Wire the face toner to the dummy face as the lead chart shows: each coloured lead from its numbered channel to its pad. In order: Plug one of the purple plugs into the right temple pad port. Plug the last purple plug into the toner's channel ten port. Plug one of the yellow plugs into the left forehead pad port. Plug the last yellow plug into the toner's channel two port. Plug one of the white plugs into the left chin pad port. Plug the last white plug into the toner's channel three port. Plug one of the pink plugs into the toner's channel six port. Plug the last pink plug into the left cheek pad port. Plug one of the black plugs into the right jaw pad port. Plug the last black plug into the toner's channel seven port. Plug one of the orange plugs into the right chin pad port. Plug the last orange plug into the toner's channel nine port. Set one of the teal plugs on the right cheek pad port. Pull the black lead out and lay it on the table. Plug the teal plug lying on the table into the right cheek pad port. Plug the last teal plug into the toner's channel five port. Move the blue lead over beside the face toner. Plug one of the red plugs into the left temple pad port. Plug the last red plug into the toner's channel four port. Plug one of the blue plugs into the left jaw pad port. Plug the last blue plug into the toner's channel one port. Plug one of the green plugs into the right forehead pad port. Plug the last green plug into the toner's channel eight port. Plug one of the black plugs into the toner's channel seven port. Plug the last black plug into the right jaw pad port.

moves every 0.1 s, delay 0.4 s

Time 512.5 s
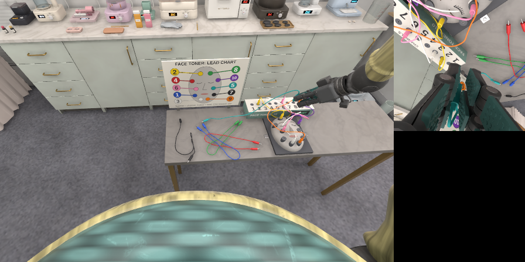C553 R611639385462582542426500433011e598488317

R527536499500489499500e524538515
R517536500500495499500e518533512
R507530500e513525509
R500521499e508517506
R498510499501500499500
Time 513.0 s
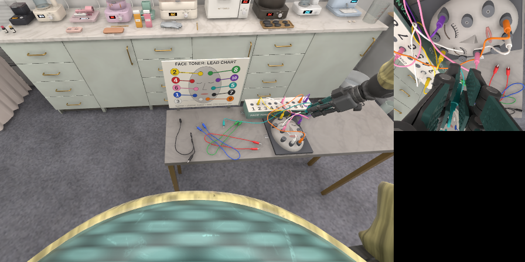C553 R630654384452584527450500413011e608505326

hold
R499499500500500500500
hold
R499500500
R499504499
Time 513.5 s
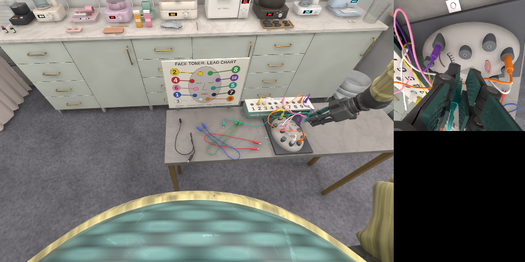C553 R634668384452584525454501411011e615517330

R498509499
R498514499
R499517499
R499517499
R499514500e507512502
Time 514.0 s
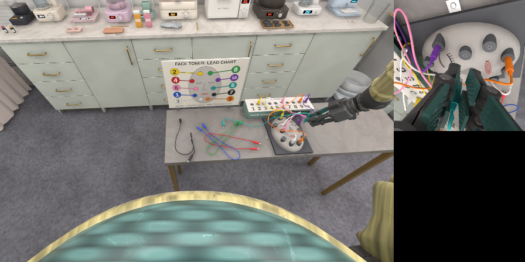C553 R634669384452584525454500411011e615517330

R499511500
R500509500
R500508499
R499507499
R499505500
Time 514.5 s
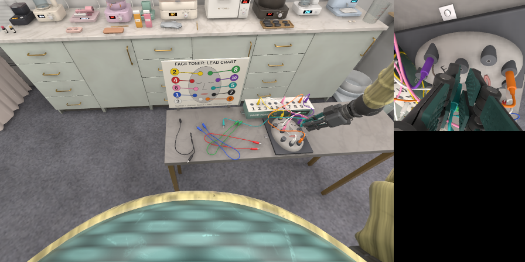C553 R633678384451584525454500411011e617525332

hold
hold
hold
R499503499
R499506498
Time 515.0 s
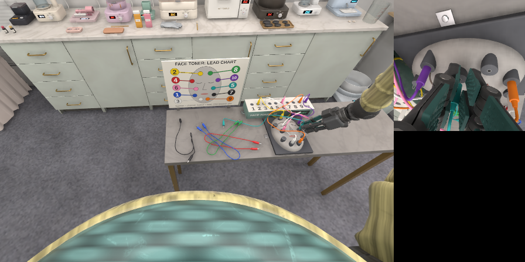C553 R634682384451584525454500411011e619527333

R500509498
R500511499
R500510499
hold
R500502499
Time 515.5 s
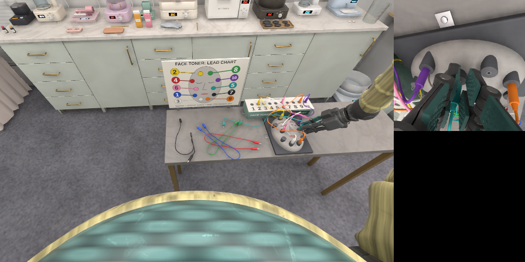C553 R634683384451583526454501411011e619528333

R499499500
R499498500
hold
hold
R499500499
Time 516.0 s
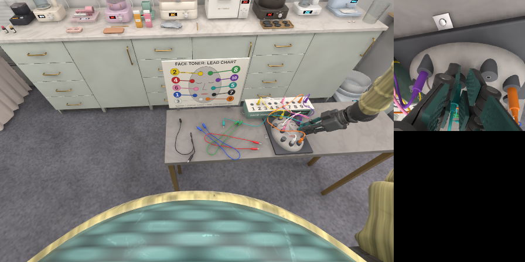C553 R634684384451583526454501411011e620529333

R499502499
R499503499
R499503500499499500510
R499503500499499500509
R499502500
